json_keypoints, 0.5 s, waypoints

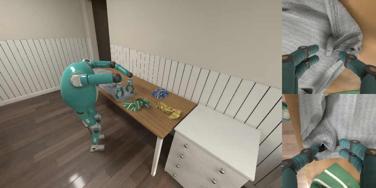R 386 -4 845, 0 -1 -100, 85 52 -1, 38, tips 0 -28 145, 12 27 147, -12 27 147. L 531 105 847, 0 -1 -100, 84 -54 1, 37, tips 0 28 146, 12 -27 147, -12 -27 147. Base. Camera 314 -1281 1666, 22 82 -52, 97 -23 5
{"right": {"points": [385.3, -1.9, 965.2, 360.7, -18.9, 845.3, 410.6, 11.7, 845.0], "thumb": [0.0, -28.3, 145.5], "index": [11.5, 27.4, 146.6], "middle": [-11.5, 27.3, 147.0]}, "left": {"points": [530.9, 106.7, 967.1, 555.5, 89.8, 847.4, 507.2, 121.0, 846.9], "thumb": [0.0, 27.6, 145.7], "index": [11.5, -27.1, 146.6], "middle": [-11.5, -27.0, 146.9]}, "base": [0.0, 0.0, 0.000]}

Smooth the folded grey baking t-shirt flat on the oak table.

{"right": {"points": [384.0, -1.5, 945.8, 359.5, -18.5, 825.9, 409.4, 12.1, 825.7], "thumb": [0.0, -28.6, 145.5], "index": [11.5, 27.6, 147.2], "middle": [-11.5, 27.2, 147.0]}, "left": {"points": [531.0, 109.3, 946.3, 555.8, 92.3, 826.6, 507.3, 123.6, 826.0], "thumb": [0.0, 27.0, 145.3], "index": [11.5, -27.3, 147.0], "middle": [-11.5, -26.6, 147.3]}, "base": [0.1, -0.1, 0.000]}
